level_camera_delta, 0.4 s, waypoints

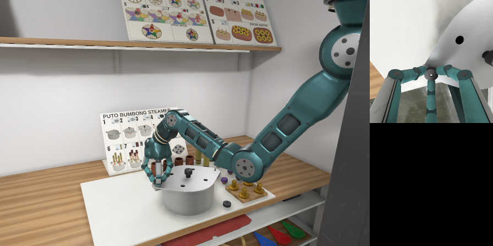R -85 446 790, 0 100 0, 93 0 -37, 25, tips 0 -21 151, 18 10 151, -18 10 151. Base. Camera 573, 1 28 96, 100 -2 0

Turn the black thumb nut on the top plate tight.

R500500500500463499503t500498500i501500500m499500500 B500500500
